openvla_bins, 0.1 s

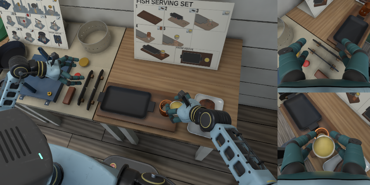R 142 50 784, -35 -15 92, 76 -62 19, 31, tips 19 -25 130, 19 22 129, -19 34 131, -19 -35 131. L -271 -94 885, 78 0 63, 36 82 -45, 84, tips 19 50 131, 19 -50 131, -19 -50 131, -19 51 131. Base. Camera 872, -14 -43 -89

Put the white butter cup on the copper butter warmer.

128 128 128 128 128 127 70 128 128 128 128 128 128 128 128 128 128 128 128 128 128 128 128 128 128 192 128 128 128 128 128 128 128 128 128 128 128 128 128 128 128
